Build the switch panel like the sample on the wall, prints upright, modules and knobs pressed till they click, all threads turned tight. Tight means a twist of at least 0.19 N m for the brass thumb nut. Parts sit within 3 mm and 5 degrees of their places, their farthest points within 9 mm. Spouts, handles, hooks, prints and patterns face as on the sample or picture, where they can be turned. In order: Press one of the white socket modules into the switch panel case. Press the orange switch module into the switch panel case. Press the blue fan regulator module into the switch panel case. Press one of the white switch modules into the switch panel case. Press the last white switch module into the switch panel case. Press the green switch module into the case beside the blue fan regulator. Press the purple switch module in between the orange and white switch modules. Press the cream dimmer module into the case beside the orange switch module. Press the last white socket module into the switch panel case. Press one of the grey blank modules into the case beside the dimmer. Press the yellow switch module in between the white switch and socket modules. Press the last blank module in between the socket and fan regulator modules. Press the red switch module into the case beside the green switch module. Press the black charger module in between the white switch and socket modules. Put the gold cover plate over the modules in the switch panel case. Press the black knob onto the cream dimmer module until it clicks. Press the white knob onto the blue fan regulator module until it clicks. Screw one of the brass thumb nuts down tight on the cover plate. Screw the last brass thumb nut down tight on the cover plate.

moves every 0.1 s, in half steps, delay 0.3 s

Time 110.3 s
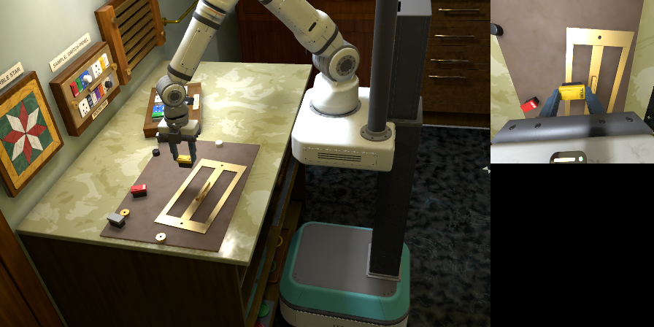C537 R434710537500600500597500475046e493583562

R458500641503490501500
R458500641503490501500
R458500641502492499500
R458500641502492499500
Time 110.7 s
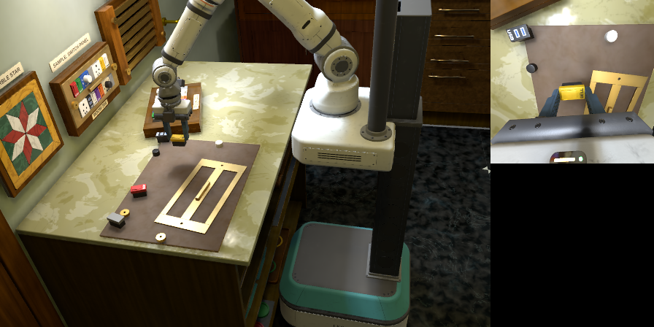C537 R424710570500600500598500482046e489583577

R458498641501490502500
R458500641501490502500
R458500641501492502500
R457500639502492499500
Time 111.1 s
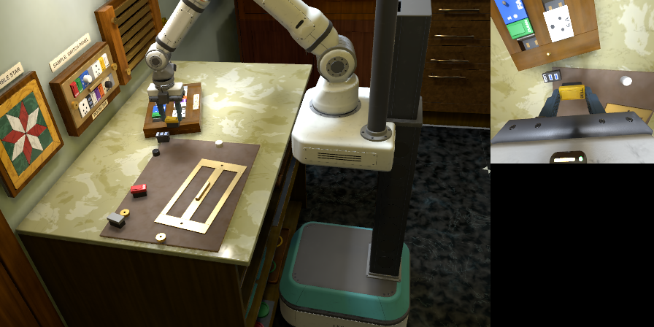C537 R417710595500600500599500488046e484587591

R457498639502490499500
R460500640503490501500
R460500640501492502500
R462502632501492502500
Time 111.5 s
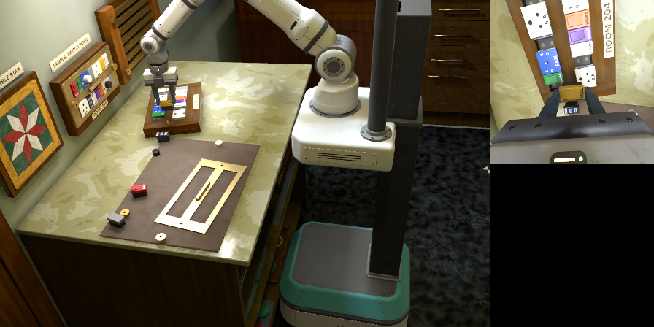C537 R408710624500600499600500495046e480594606

R464506619500492500500
R473514594502494499500
R480518566503496501500
R489514534
